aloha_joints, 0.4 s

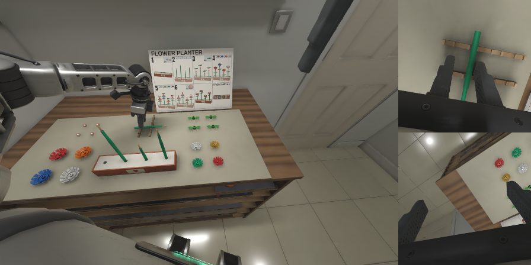R joints 148 35 -106 104 -41 98 -114, 318 -123 410, 0 0 -100, 0 100 0, 110. L joints 92 53 -108 85 -96 86 -39, 468 375 66, -11 24 -97, 95 32 -3, 28. Torso joints 436. Base. Camera 117 20 468, 65 17 -74, 26 -97 0
[1.602, 0.933, -1.891, 1.481, -1.676, 1.495, -0.686, 0.26, 2.578, 0.607, -1.847, 1.815, -0.712, 1.712, -1.990, 1.00, 0.436, 0.000, 0.000, 0.000]

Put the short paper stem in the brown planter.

[1.567, 0.807, -1.940, 1.374, -1.734, 1.512, -0.622, 0.26, 2.578, 0.608, -1.847, 1.815, -0.711, 1.713, -1.990, 1.00, 0.436, 0.000, 0.000, 0.000]
